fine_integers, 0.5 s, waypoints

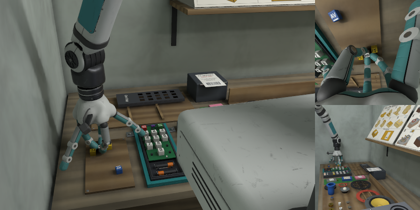R 511 308 845, 1 -4 -100, 93 37 0, 13, tips 0 -14 147, 110 -36 131, 9 12 147, -9 12 147, -110 -36 132. Base. Camera -133 320 1289, 86 -23 -46, -25 -97 0
51146,30755,84502,17490,25647,-451,1314,0,-1410,14672,11041,-3574,13148,884,1170,14669,-872,1213,14687,-10957,-3568,13151,0,0,0

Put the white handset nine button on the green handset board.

47732,29111,85776,20292,23545,-484,0,0,-1047,14479,10653,-3474,13409,687,1064,14567,-676,909,14497,-10453,-3435,13621,-4,-6,0
